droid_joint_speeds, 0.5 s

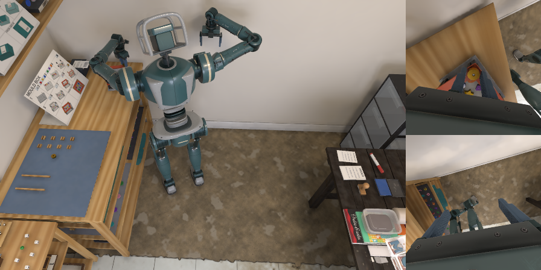R joints 147 80 -125 121 -71 103 -117, 331 -357 287, 1 1 -100, -39 -92 -1, 110. L joints 79 28 -85 61 -99 86 -25, 590 209 79, 0 0 -100, -85 -52 0, 31. Torso joints 390. Base. Camera -1105 201 1402, 55 -19 -81, -33 -94 0

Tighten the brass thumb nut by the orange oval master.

[0.00, 0.00, 0.00, 0.00, 0.00, 0.00, 0.00, 0.00, -0.01, -0.01, 0.01, -0.01, 0.00, 0.01, 2.08, 0.71, 0.001, 0.000, 0.000, 0.000]
